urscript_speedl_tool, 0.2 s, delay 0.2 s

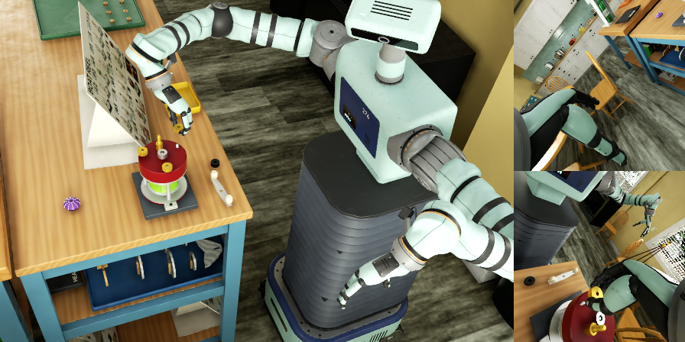R -117 986 1065, 1 100 0, 72 -1 -69, 16, tips 13 25 104, 21 52 105, 5 55 105. L 277 940 584, 0 100 0, 92 0 39, 81, tips 13 10 103, 18 -89 104, 3 -90 105. Base. Camera 1188, 6 73 68, 100 -8 0

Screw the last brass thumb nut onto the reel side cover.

speedl(in_tool([0.002, -0.001, 0.041, 0.00, 0.00, 0.00]), a=5) # right
rq_move(253) # right
set_thumb([0.000, 0.000, 0.000]) # right
set_index([0.000, 0.000, 0.000]) # right
set_middle([0.000, 0.000, 0.000]) # right
speedl(in_tool([0.003, 0.003, -0.002, 0.00, 0.00, 0.00]), a=5) # left
rq_move(0) # left
set_thumb([0.000, 0.000, 0.000]) # left
set_index([0.000, 0.000, 0.000]) # left
set_middle([0.000, 0.000, 0.000]) # left
set_base([0.000, 0.000, 0.00])
